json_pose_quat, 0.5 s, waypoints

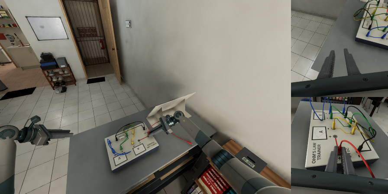R 613 -90 76, -9 84 -54, 99 11 1, 11. L 578 425 207, 51 -43 -74, -65 -76 0, 28. Base. Camera 140 -8 768, 81 -8 -58, -10 -99 0
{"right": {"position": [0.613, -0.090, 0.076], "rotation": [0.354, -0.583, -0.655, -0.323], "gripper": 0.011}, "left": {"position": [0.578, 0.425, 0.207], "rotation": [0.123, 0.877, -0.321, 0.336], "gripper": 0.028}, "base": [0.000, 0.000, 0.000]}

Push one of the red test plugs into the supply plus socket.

{"right": {"position": [0.611, -0.090, 0.062], "rotation": [0.352, -0.586, -0.656, -0.319], "gripper": 0.000}, "left": {"position": [0.579, 0.425, 0.206], "rotation": [0.123, 0.877, -0.321, 0.335], "gripper": 0.029}}
